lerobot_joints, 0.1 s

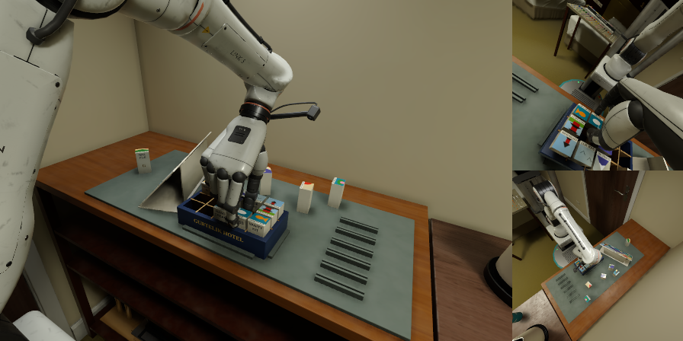R joints 2 24 92 -46 127 133, 493 -38 88, 0 0 -100, -100 -2 0, 20, tips 21 38 176, 22 96 178, 9 63 96, -14 58 84, -31 57 76. Torso joints 412. Base. Camera 80 -277 436, 79 40 -46, 47 -88 5
{"j1.pos": 1.6, "j2.pos": 23.7, "j3.pos": 91.8, "j4.pos": -46.4, "j5.pos": 126.8, "j6.pos": 132.6, "grip.pos": 15, "thumb_x.pos": 21.1, "thumb_y.pos": 37.6, "thumb_z.pos": 176.3, "index_x.pos": 21.7, "index_y.pos": 95.7, "index_z.pos": 177.9, "middle_x.pos": 9.4, "middle_y.pos": 62.6, "middle_z.pos": 96.0, "ring_x.pos": -14.0, "ring_y.pos": 58.5, "ring_z.pos": 84.4, "little_x.pos": -31.4, "little_y.pos": 57.4, "little_z.pos": 76.1, "t1.pos": 412.2, "forward.pos": 0.0, "left.pos": 0.0, "turn_left.pos": 0.0}

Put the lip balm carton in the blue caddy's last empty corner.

{"j1.pos": 1.7, "j2.pos": 23.0, "j3.pos": 90.8, "j4.pos": -48.2, "j5.pos": 129.5, "j6.pos": 130.8, "grip.pos": 17, "thumb_x.pos": 21.2, "thumb_y.pos": 37.1, "thumb_z.pos": 176.3, "index_x.pos": 21.6, "index_y.pos": 96.3, "index_z.pos": 177.8, "middle_x.pos": 8.4, "middle_y.pos": 64.6, "middle_z.pos": 101.0, "ring_x.pos": -14.0, "ring_y.pos": 57.9, "ring_z.pos": 89.6, "little_x.pos": -30.4, "little_y.pos": 57.4, "little_z.pos": 81.1, "t1.pos": 412.2, "forward.pos": 0.0, "left.pos": -0.1, "turn_left.pos": 0.0}
